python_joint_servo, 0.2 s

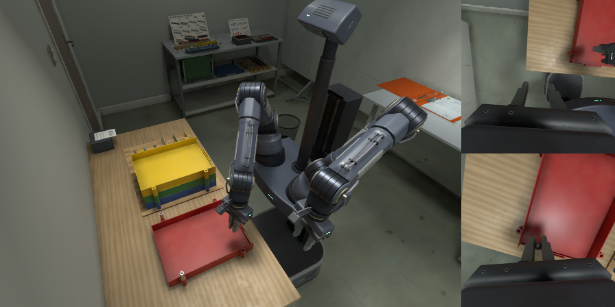R joints -52 56 -6 85 -17 47 37, 417 163 130, 15 6 -99, 37 -93 0, 13. L joints -4 -15 -22 114 -24 68 -13, 301 381 281, 14 0 -99, -1 -100 0, 40. Torso joints 486. Base. Camera 680 663 977, -34 -68 -65, -90 44 0
right.servo_j([-0.905, 0.976, -0.110, 1.481, -0.300, 0.819, 0.650])
right.gripper.move(0.013)
left.servo_j([-0.072, -0.262, -0.378, 1.985, -0.412, 1.181, -0.220])
left.gripper.move(0.040)
torso.move(0.486)
base.move(0.000, 0.000, 0.000)

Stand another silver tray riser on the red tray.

right.servo_j([-0.947, 1.092, -0.093, 1.375, -0.299, 0.814, 0.671])
right.gripper.move(0.000)
left.servo_j([-0.072, -0.263, -0.376, 1.986, -0.412, 1.182, -0.219])
